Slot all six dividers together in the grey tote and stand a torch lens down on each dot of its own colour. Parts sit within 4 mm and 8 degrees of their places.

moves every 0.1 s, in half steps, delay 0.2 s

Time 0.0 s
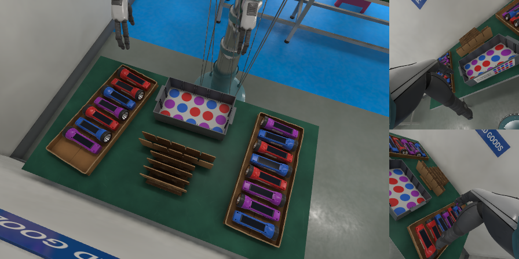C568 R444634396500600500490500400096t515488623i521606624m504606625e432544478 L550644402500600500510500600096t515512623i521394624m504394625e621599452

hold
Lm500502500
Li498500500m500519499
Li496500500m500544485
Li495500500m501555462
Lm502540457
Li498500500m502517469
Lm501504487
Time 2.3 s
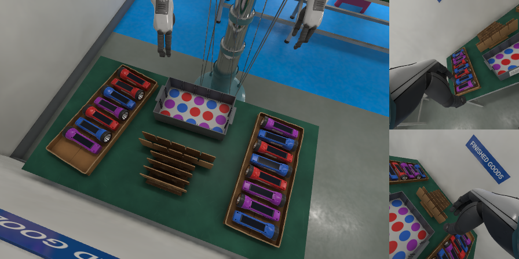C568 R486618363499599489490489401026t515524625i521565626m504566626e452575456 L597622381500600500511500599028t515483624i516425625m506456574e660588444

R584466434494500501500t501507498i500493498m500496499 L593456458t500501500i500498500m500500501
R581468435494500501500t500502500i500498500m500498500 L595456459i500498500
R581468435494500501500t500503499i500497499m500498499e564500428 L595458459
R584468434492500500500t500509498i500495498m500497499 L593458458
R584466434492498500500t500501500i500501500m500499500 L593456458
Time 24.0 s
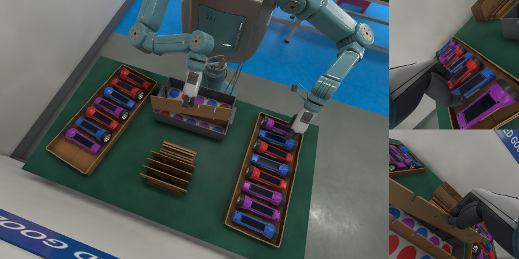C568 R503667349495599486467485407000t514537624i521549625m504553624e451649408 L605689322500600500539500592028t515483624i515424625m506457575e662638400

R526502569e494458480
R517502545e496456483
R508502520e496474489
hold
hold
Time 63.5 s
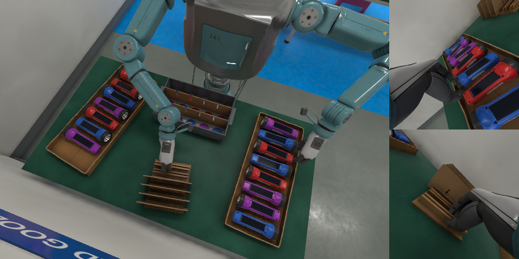C568 R479707295495598479481478404013t515533624i521562626m504562625e443645385 L608690297499600500538500593010t515470624i515436625m506456574e666614367

R520502551502512500500
R520502551502512500500e494510511
R518502549500512500500e496508509
R518502543500510500500
R513502534502508500500
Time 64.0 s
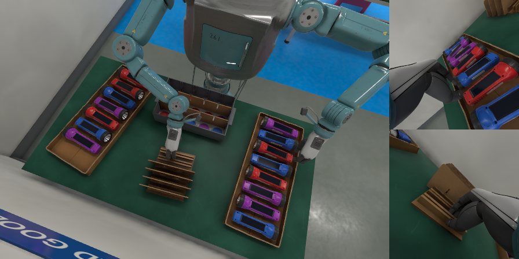C568 R484707308493598480470479407014t515533624i521561625m504562625e441648389 L608690297499600500538500593010t515470624i515436625m506456574e666614367

R508502520
Rm501493497
hold
hold
Rt501506498i499495498m500496499 Lt500507500i500494500
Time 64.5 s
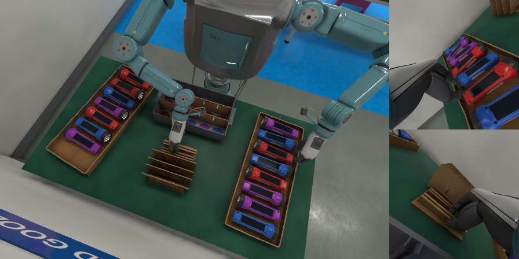C568 R486707313492598480466479408013t515533624i522561625m504562625e441649390 L608690297499600500538500593010t515470624i515436625m506456574e666614367

Rt499500500i499500500m499500500 Lt500512500i500488500
Rt500499500i500501500m499501500
Rt500499500i501501500m500502500
hold
hold
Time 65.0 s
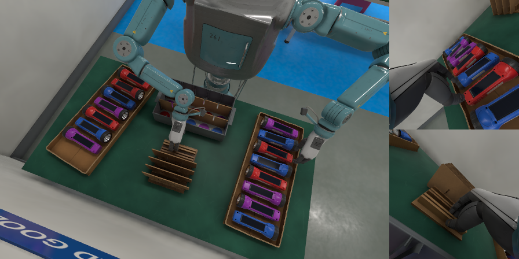C568 R486707314492598481466479408016t515532624i521563626m504563625e441649390 L608690297499600500538500593026t515481624i515425625m506456574e666614367

R500488500
R500466500498500500500
R500442500i499499500
R500426500498500500500t500499500i499500500m500499500e483466492
R497420493496498501500e484460488
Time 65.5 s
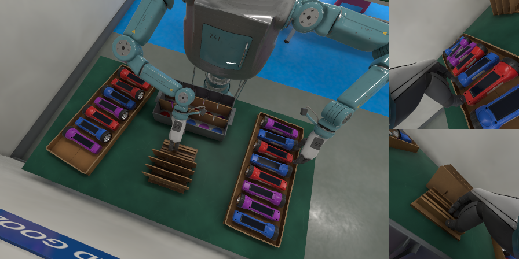C568 R486703314492598480466478408017t515532624i522563626m504564625e440647390 L608690297499600500538500593027t515482624i515424625m506456574e666614367

R497424483496498501500e490462488
R495444464496498501500e501470484
R494472440496498501500
R492494431496498501500
R493502439
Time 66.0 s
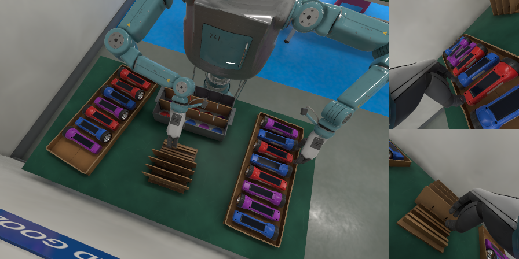C568 R485685308492597476467475409018t515531624i521563626m504564625e439639386 L608689298499600500538500593027t515482624i515424625m506456574e666614367

R495502458498498502500
R498502481
R499502496498500500500
hold
hold
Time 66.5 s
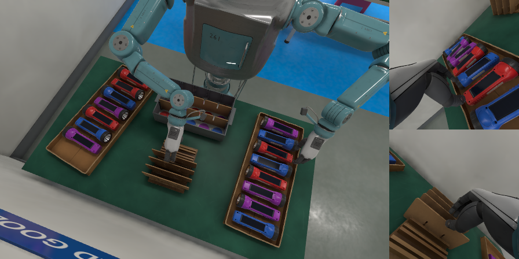C568 R484685297491596475469473409018t515531624i521563626m504564625e443639383 L608690297499600500538500593027t515482624i515424625m506456574e666614367

hold
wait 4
R502512502500500502500
R503526505500502502500
R503532503
R502530500e506508499
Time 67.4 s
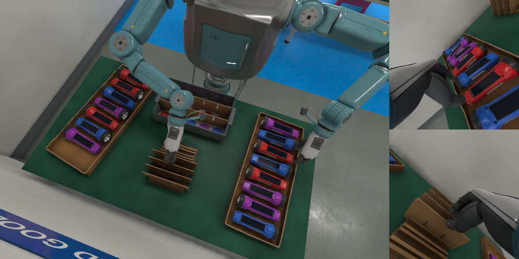C568 R484687297491596474469473409018t515531624i521563626m504564625e443640383 L608689297499600500538500593027t515482624i515424625m506456574e666614367

R502518500
hold
R500500500
hold
hold
Rt500504500i500494500m500495500
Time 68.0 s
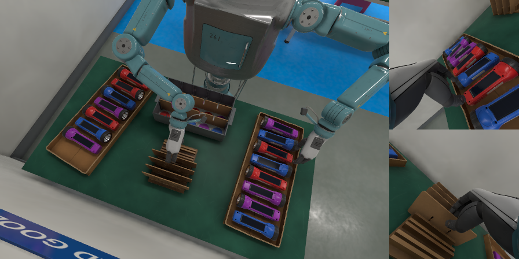C568 R484692298491596474468472409018t515531624i521563626m504564625e444641383 L608689297499600500538500593027t515482624i515424625m506456574e666614367

hold
Rt500504500i500494499m500495500
Rt500504500i500494499m500495500
Ri500495500m500495500
Rt500504500i500496500m500495500
Rt500504500i500496500m500495500
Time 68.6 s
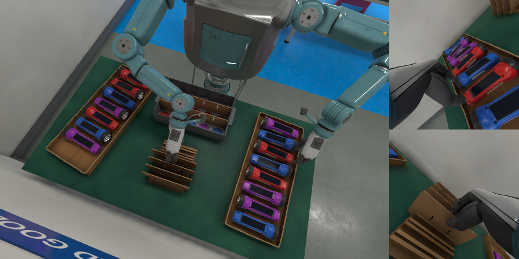C568 R484692298491596474468472409005t515536624i521555625m504556625e444641383 L608689297499600500538500593027t515482624i515424625m506456574e666614367

Rt501500500i500499500m500500499
Rt501506498i500496498m500499499
Rt501512496i499493497m500497498
Rt501515494i499491496m500496498
Rm500496498
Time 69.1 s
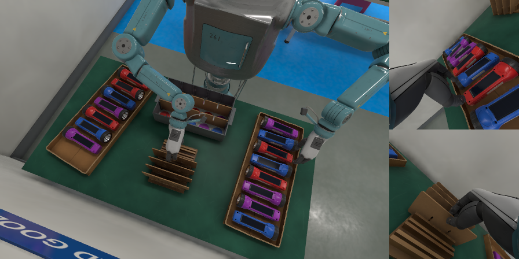C568 R484692298491596474468472409000t515538624i521552625m504553625e444641383 L608690297499600500538500593027t515482624i515424625m506456574e666614367

Ri499490496m500495498
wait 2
R500498500t502514495
R500482500504500499500
R500456498509500496500
R504432501515498495500
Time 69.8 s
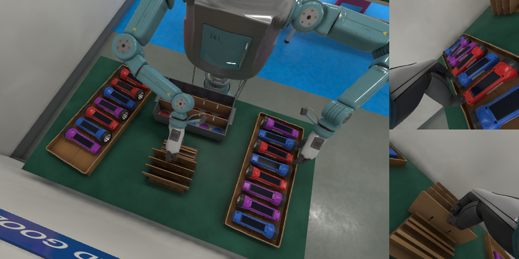C568 R484691298491596475468473409000t515539624i521552625m504553625e444641383 L608690297499600500538500593027t515482624i515424625m506456574e666614367

R510412510518494494500
R525410528515488495500e486446491
R543422550509480498500e482456498
R549446559504472501500e480472508
R546466555502466500500e479486512
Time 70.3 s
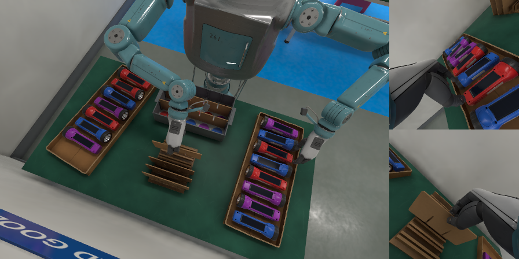C568 R490670304497599486475486404000t515539624i521552625m504553625e440629381 L608690297499600500538500593027t515482624i515424625m506456574e666614367

R541484548500464500500e478492516
R536496542500464500500
R531500537500464500500
R531502537502462500500
R531500537502462500500
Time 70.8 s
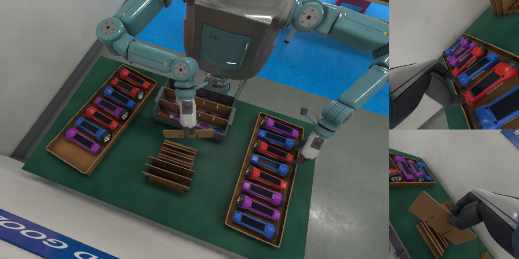C568 R501666316500599486507486401000t515539624i521552625m504553625e435627385 L608689297499600500538500593027t515482624i515424625m506456574e666614367

R533500538500462498500
R531502537500464498500
R531502537500464500500
R531502537500462500500
R531500535500462500500
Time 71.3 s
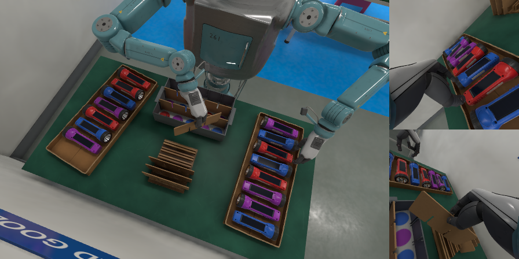C568 R509666326505599487540486409000t515539624i521552625m504553625e432627388 L608689297499600500538500593027t515482624i515424625m506456574e666614367

R531500535502464500500e496490501
R531502537502464500500t501514495e496488499
R533502538500462498500e498490500
R531500537500462498500
R531500535500464500500
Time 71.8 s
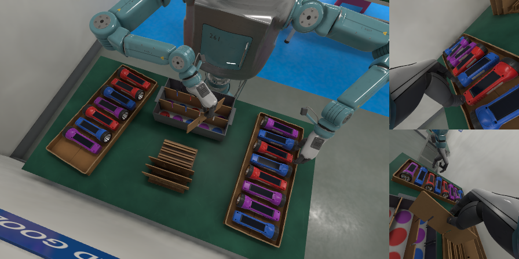C568 R518666336509599489568486428000t515539624i521552625m504553625e430625389 L608690297499600500538500593027t515482624i515424625m506456574e666614367

R533500536500464500500
R533500536502462500500
R531502535502462500500
R528502533500468500500
R523500527500474500500
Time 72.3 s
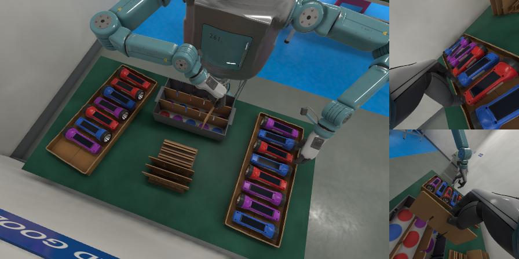C568 R527666346512599493589487456000t515539624i521552625m504553625e432624386 L608689297499600500538500593027t515482624i515424625m506456574e666614367

R515500517500482500500
hold
hold
R500500500
hold
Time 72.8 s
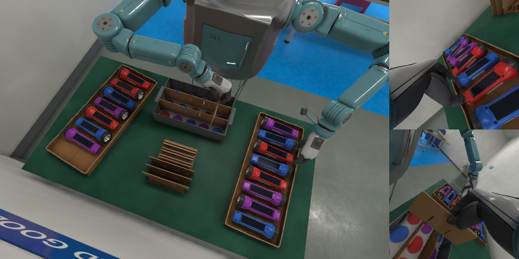C568 R530666350513599495594486468000t515539624i521552625m504553625e434624385 L608689297499600500538500593027t515482624i515424625m506456574e666614367

R500502500
R500506500499500496500
R502510500497500493500
R502510500497502493500
R502510500497502493500
R500512500
R500514500
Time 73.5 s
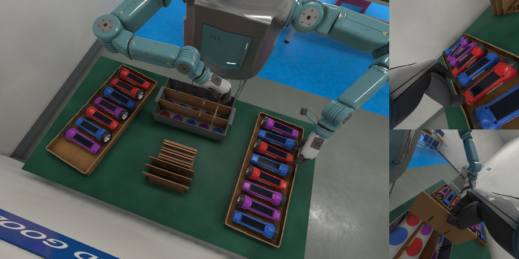C568 R530668350517598493593482467000t515539624i521552625m504553625e433627387 L608689297499600500538500593027t515482624i515424625m506456574e666614367

R500518500
R500524500
R500530500
R500532500
R500522500
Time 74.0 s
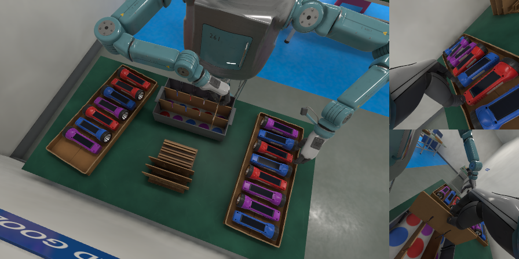C568 R531673350518598493592481467000t515539624i521552625m504553625e433631388 L608689297499600500538500593027t515482624i515424625m506456574e666614367

hold
hold
hold
R500510500
R500530500
R500546500
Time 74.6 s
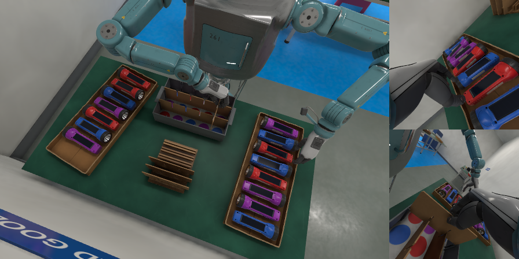C568 R531677350518598493593481467000t515539624i521552625m504553625e433633388 L608689297499600500538500593027t515482624i515424625m506456574e666614367

R500554500
R500554500
R502550500
R500536500
R500516500
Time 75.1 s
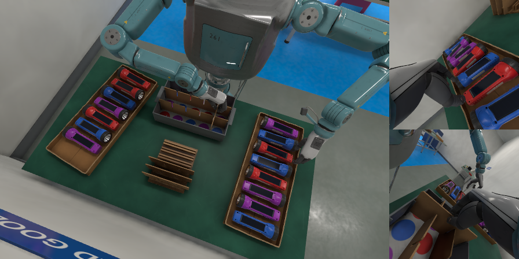C568 R531690350518598493593481467000t515539624i521552625m504553625e435640390 L608689297499600500538500593027t515482624i515424625m506456574e666614367

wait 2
Rt502511496i500493497m501497498
Rt500504499i500498499m500499499
Rt500499500i500501500m500501500
Rt500499500
Rt500498500i500502500m500502500
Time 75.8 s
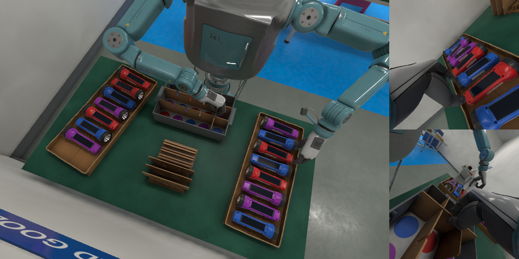C568 R531693350518598493593481467001t515537624i521553625m504554625e435641390 L608689297499600500538500593027t515482624i515424625m506456574e666614367

Rt500498500i500502500m500503500
Rt500495500i500506500m500506500
Ri500506500
Rt500498500i500505500m500504500
hold
Rt501500500
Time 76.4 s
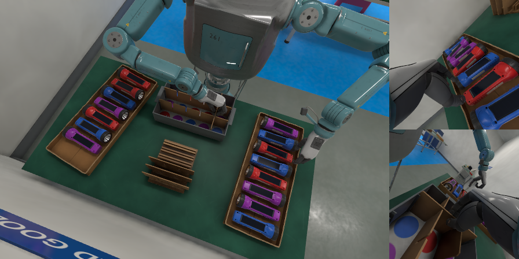C568 R531693350518598493593481467012t514532624i521559625m504560625e435641390 L608689297499600500538500593027t515482624i515424625m506456574e666614367

R500488500
R500476500
R500464500
R498458498
R489464485500510500500
